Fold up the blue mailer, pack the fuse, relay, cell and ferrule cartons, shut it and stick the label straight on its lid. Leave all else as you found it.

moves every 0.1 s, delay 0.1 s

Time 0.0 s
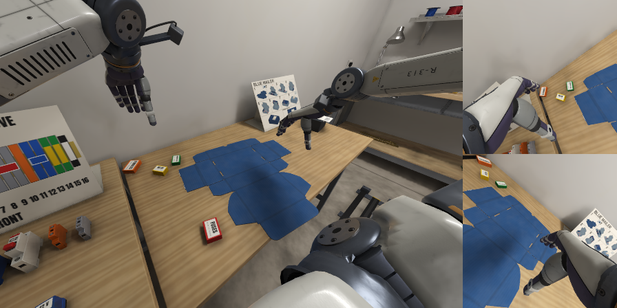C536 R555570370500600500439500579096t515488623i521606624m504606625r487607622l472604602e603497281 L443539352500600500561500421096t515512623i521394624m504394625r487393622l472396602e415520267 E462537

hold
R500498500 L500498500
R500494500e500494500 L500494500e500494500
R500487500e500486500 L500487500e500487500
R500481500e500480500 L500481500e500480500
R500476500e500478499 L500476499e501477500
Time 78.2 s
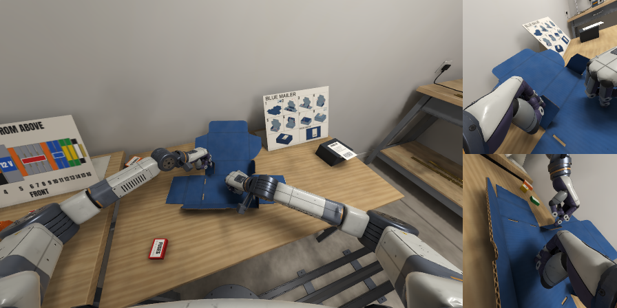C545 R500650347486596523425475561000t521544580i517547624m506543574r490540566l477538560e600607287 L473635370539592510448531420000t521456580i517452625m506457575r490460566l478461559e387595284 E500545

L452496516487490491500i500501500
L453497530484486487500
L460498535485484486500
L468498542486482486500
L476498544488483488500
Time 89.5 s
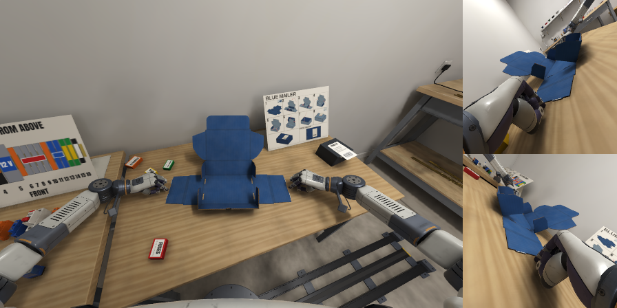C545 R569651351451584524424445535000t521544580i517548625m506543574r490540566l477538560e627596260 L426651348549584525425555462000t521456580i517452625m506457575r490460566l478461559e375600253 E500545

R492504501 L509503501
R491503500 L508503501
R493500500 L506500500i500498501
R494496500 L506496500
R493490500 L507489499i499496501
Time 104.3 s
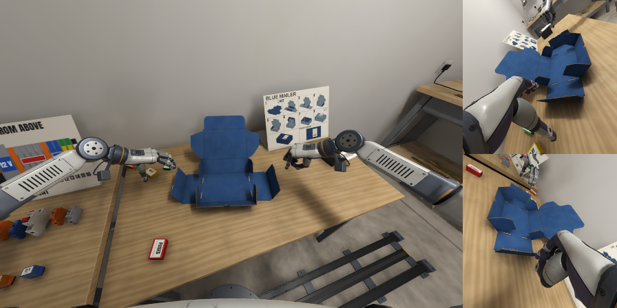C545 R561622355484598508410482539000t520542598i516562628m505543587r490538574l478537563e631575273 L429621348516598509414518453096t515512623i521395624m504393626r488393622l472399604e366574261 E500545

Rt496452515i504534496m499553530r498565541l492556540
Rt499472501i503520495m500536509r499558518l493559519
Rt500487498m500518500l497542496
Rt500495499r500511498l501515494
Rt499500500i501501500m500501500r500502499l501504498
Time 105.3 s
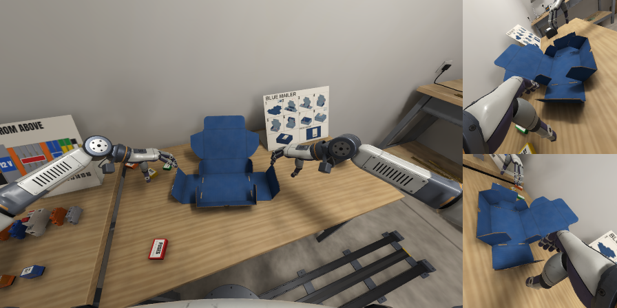C545 R551618351482598506425482563073t515503624i521591625m504590625r488592621l472596607e632574272 L430625352524597496419518444096t515512623i521395624m504393626r488393622l472399604e368577265 E500545

R460496481498520506500t500512500i500488500m500488500r500488500l500488502e492519504 L502512513485492490500
R460502477502514504500t500511500i500488500m500488500r500488500l500487501 L502513514484492490500
R459505474505511503500t500509500i500488500m500488500r500488500l500489500 L502514514484491490500
R457507472505510503500t500509500i500490500m500495500r500494500l500490499 L502514514485491490500
R457507471505510504500t500504500i500495500m500495500r500495500l500491500 L502513513488490489500
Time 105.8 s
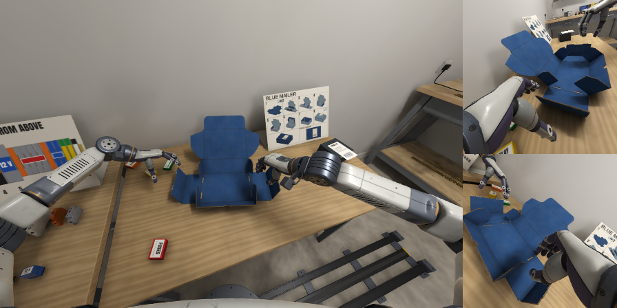C545 R529618339477596513448476582036t515520625i521572625m504571626r488571621l472577610e628583274 L431631358544586475432514428096t515512623i521395624m504393626r488393622l472399604e375585274 E500545

R457508472506510503500t500503500i500497500l500496500 L502513512492488489500
R457508472506510503500t500500499m500499500l500498500 L503513511497485489500e503511495
R458508472506509503500t500509498i500495499m500498499 L504513511500483488500e501513490
R462510473506509502500t500501500i500499500m500499500l500499500 L504513511501483488500
R471516477507511499500t500507499i500497499m500497499 L506514511501483487500
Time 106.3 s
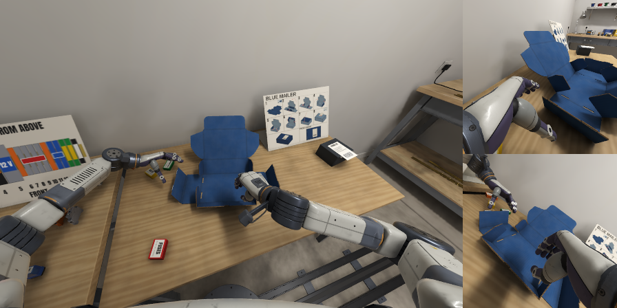C545 R507622325475593527464466587024t515528623i521565625m504567625r488568621l472570609e610605278 L434637364567572481455519413096t515512623i521395624m504393626r488393622l472399604e379591275 E500545

R488525484511516492500t500498501i500502500m500501500e461536487 L507514511501483488500
R502532492513518487500m500501500e469528485 L508513509501484489500
R507533501510513489500e484516487 L509511506502489492500
R507531509506507493500e496506491 L510510503502494495500
R504529515e501501496 L511510502502497498500
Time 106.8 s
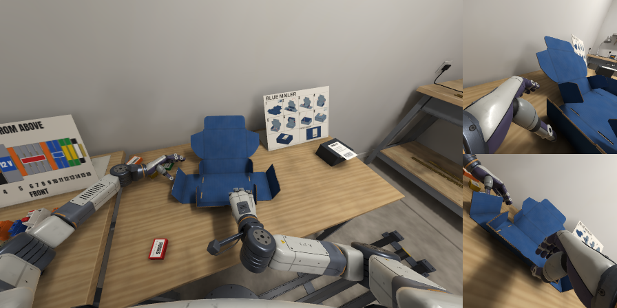C545 R504635321496589546480455587025t515527624i521567625m504567625r488568621l472570609e593622272 L438643370581559501482527405096t515512623i521395624m504393626r488393622l472399604e382601269 E500545

R501525515e502499499 L511508500
R500513509 L507505500501499499500
R500503503
hold
hold
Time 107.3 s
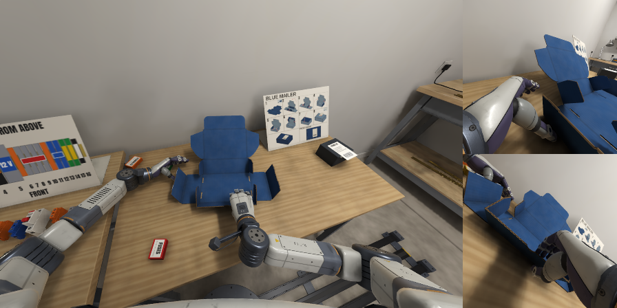C545 R505644326498588547480454586026t515527624i521567625m504567625r488568621l472570609e594622271 L442646370582557504485529406096t515512623i521395624m504393626r488393622l472399604e385605269 E500545

hold
Le502503499
Le507510496
L501500499e512516494
Le515518494
L500500500e516518495
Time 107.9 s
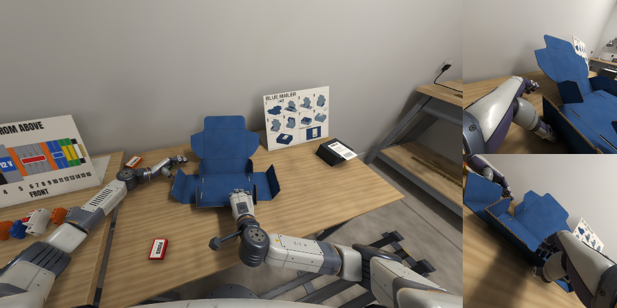C545 R505644326498588547480454586026t515527624i521567625m504567625r488568621l472570609e594622271 L442646370582557504485529406096t515512623i521395624m504393626r488393622l472399604e388609267 E500545

Le518518496
Le520519497
Le519516498
hold
hold
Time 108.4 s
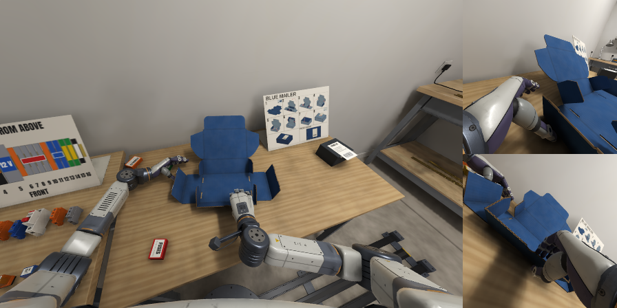C545 R505644326498588547480454586026t515527624i521567625m504567625r488568621l472570609e594622271 L442646370582557504485529406096t515512623i521395624m504393626r488393622l472399604e397618265 E500545

hold
R500501499501500500500t500504500i500498500m500497500r500497500l500496500
R500501499502500500500t500505500i500497500m500495500r500495500l500495500
R500501499502500500500t500505500i500497500l500494500
Rt500504500i500496500m500495500r500495500l500494500
Rt500504500m500495500r500495500l500494500
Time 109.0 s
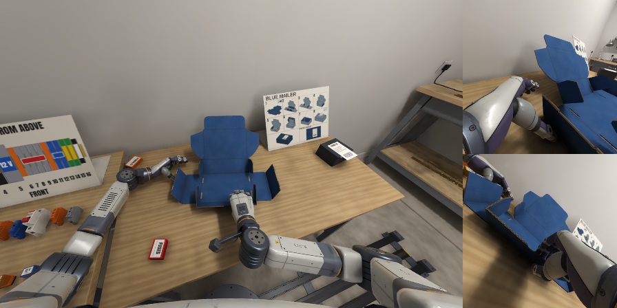C545 R505644325498587549480452585018t515531624i521564625m504563625r488564621l472565609e594622270 L442646370582557504485529406096t515512623i521395624m504393626r488393622l472399604e397618265 E500545

Rt500504500i500496500m500495500r500495500l501494500
Rt500504500i500496500m500495500r500495500l501494500
Rt500504500i500496500m500495500r500495500l500494500
Rt500504500i500496500m500495500r500495500
Rt500505500i500496500m500495500r500495500
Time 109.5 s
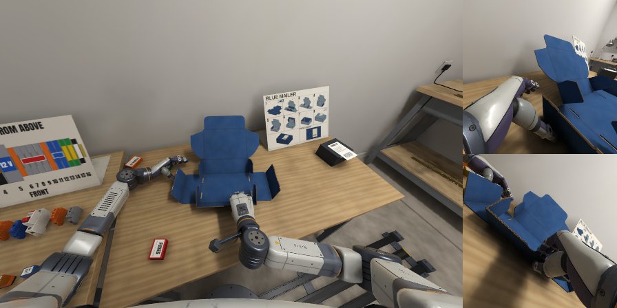C545 R505644325498587549480452585005t515537624i521558625m504556625r488556622l472555610e594622270 L442646370582557504485529406096t515512623i521395624m504393626r488393622l472399604e397618265 E500545

Rt500505500i500496500m500500499
Rt500506498i500497499m500498499r500496500l500498500
Rt502521491i500490496m501494497
R500497503495500500500t504533482i499483492m501489495 L500500499
R500492507485501499500t505536478i499480490m501488494r501494497 L499500498
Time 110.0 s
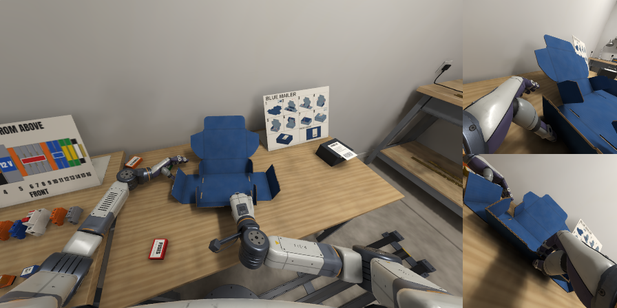C545 R505644325498587549480452585000t516541624i521556625m504553625r488550622l472552609e594622270 L442646370582557504485529406096t515512623i521395624m504393626r488393622l472399604e397618265 E500545

R499486512478501499500t504536479i498479490m500487494l501499500 L499500498499500501500
R499482513474500499500r501493497e486489532 L499500499
R499480514473500499500r501495497
R499481515473500499500m504490494 L500500500501500500500
R499482515473500499500 L501500500
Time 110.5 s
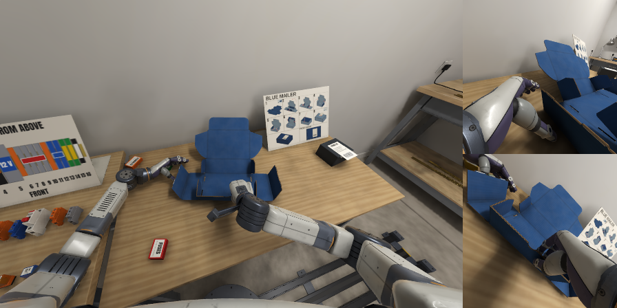C545 R505637330500599515480486597000t516542624i522555625m501551625r488548621l473551609e588618282 L442646369582558504484528405096t515512623i521395624m504393626r488393622l472399604e397618264 E500545

R499483516473500499500r500497499 L502501500501500499500
R499487513479499499500 L505501500
R499494506489499500500 L509501501
R500500500497500500500 L513500501
R500502498 L514499501
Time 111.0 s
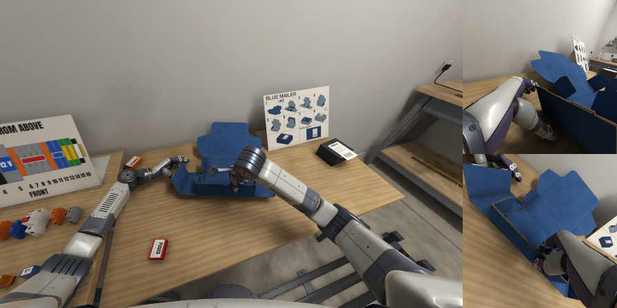C545 R505630335501597476479523595000t518542624i522555625m506552625r488548621l473551609e579613294 L444646369582557504485529406096t515512623i521395624m504393626r488393622l472399604e398619264 E500545

R500510498 L510499501499500501500
R500522497 L505499501498500501500
R500530496 L502499501497500500500
R500530496 L502498500497500500500
R500522498 L502498500
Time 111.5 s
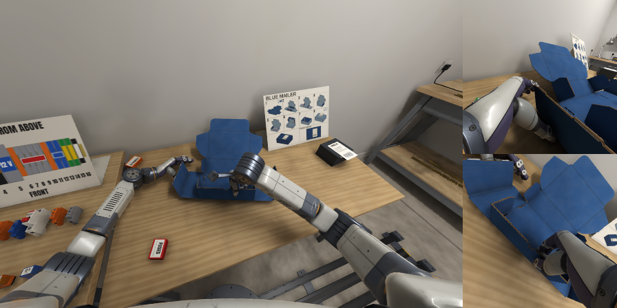C545 R505637334501597476480523595000t518542624i522555625m506552625r488548621l473551609e580615290 L448646370582558503484527405096t514512623i521395624m504393626r488393622l472399604e399619265 E500545

R501511500 L501498500499500500500
R501508500 L501500501499500500500t503500500
Rt501536479m499490495 L500501501t504500500
Rt503537478i497481490r501497499 L500501501
L502500503499501500500t504501500
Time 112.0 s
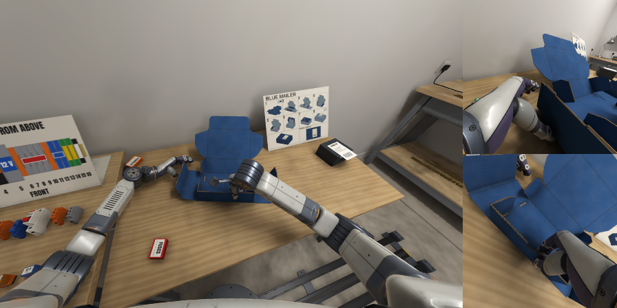C545 R504641334501597478480522595000t518541624i522554625m505551624r488547620l473551609e581617289 L448645370581558502484525405096t513512623i521395624m504393626r488393622l472399604e398618266 E500545

L510499515496506500500t504501500
L519497527492512501500t505501500
L521495526490515502500t505498501
L520494516489516503500
L517494508489516503500t504496502
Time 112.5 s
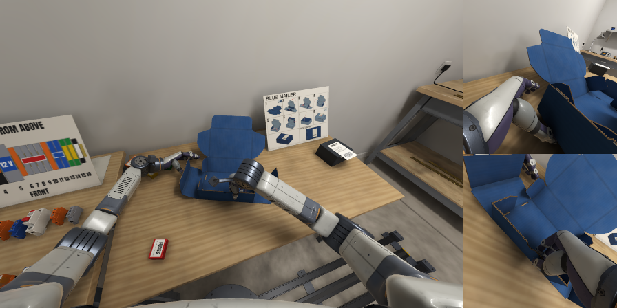C545 R505641334501597478480522595000t519541624i524555625m504550624r489546620l473551609e581617288 L454644376580558485470517406096t515515622i521395624m504393626r488393622l472399604e404613281 E500545

L517494506489516503500t503495502
L515496504490513501500
L513497500491509500500t502495502
L510498493493504498500
L508498486495501497500t502497501i502499500
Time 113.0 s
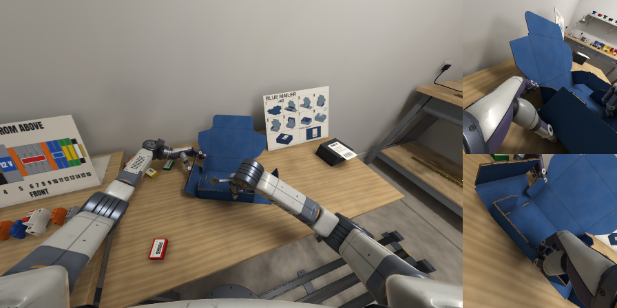C545 R504641334501597478480522596000t519541624i524555625m504550624r489546620l473551609e581617288 L461641377571555456448499415096t516512623i520395624m504393626r488393622l472399604e413602299 E500545

L505500481496499496500t501499500
L504500479497498495500
L505500478497497495500
L505500477496496496500t503501500
Ri495481491 L505500479496494497500t503502500
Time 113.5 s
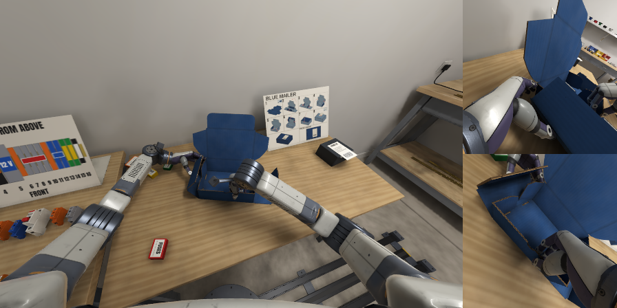C545 R505641334501597478480522596000t519541624i524555625m504550624r489546620l473551609e581617288 L464640368575546453448497414096t514510623i521393624m504393626r488393622l472399604e409609290 E500545

L505500483496492497500t503502499
L506501489496493497500t504501499i500502501
L507501493497495498500
L508501496499497499500t503499500i500503501
L508502497t501498500i500503501
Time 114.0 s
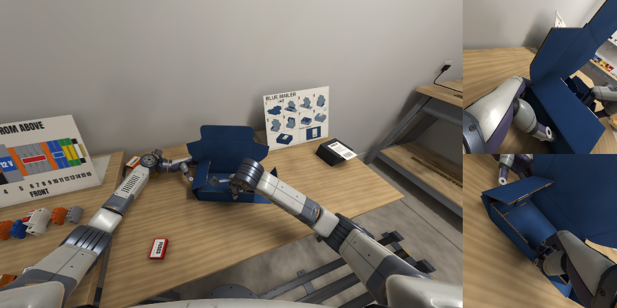C545 R504641334501597477480522595000t519541624i523554624m504550624r488546620l473551609e581617289 L467639361582540459457494410096t514513622i521393624m504393625r488393622l472399604e404615280 E500545

L506502498500499500500t505497501i500503501
Lt506496501i500503501
Lt502494502
Lt505495502
Lt499494501
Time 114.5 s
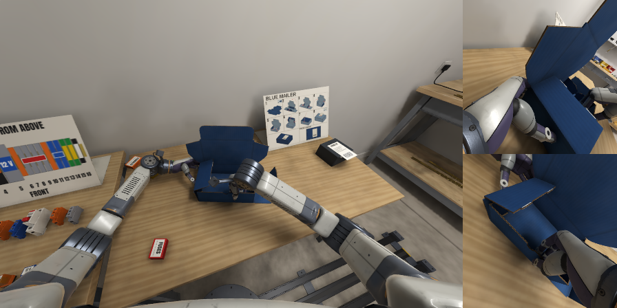C545 R505641333501597477479523595000t518541624i523554624m504550624r488546620l473551609e581617289 L468639361582540460458495409096t514514622i521394624m504393625r488393622l472399604e404615279 E500545

Lt504495501
Lt500494501
Lt501495501
Lt505495502i501503501
hold
Lt505495502
Lt500494501
Lt504495502
Lt503495502
Lt505495502
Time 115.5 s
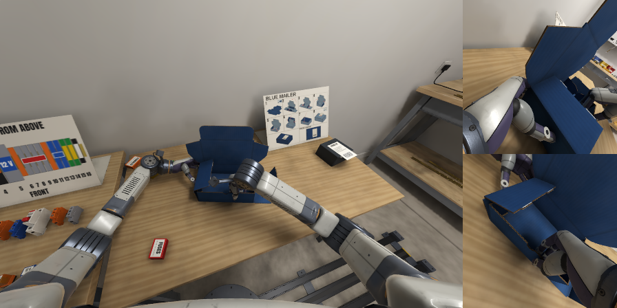C545 R504641333501597477479523595000t518541624i523554624m504550624r488546620l473551609e581617289 L468639361582540460459495409096t514514621i521394624m504393625r488393622l472398604e404616279 E500545

Lt500494501
L502501498496498500500t504495501
L501498496489496502500
L500495496485493503500t504495502
L500494496485491504500t508495502e483492494
L501495497488488505500
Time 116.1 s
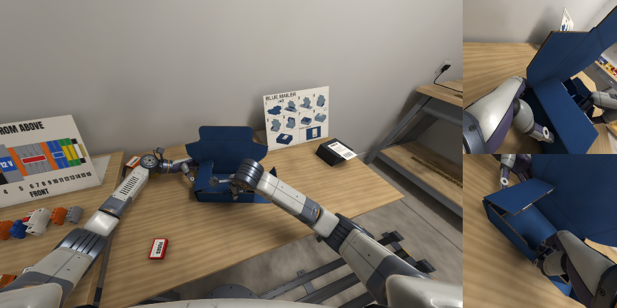C545 R504641333501597477479523595000t518541624i523554624m504550624r488546620l473551609e581617289 L468638360583537459463483409096t511512621i522395624m504393625r488393622l472398603e402614278 E500545

L503496496493484506500t509496502i499501500m500501500
L504498495496481507500t507497501
L507497495496480508500r500501500
L509498495498484506500t511495502i499498499
L508500497502491504500t513494503i499496499l500498499
